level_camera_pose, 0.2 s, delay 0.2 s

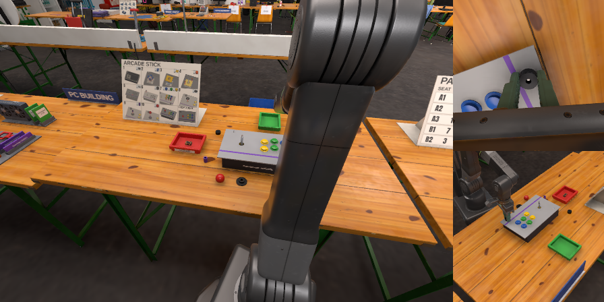R 239 495 504, 0 100 0, -44 0 -90, 23. Base. Camera 569, 0 67 74, 100 0 0
R560624376500600500456500410023 B500500500

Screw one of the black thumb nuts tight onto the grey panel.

R560624376500600500424500435015
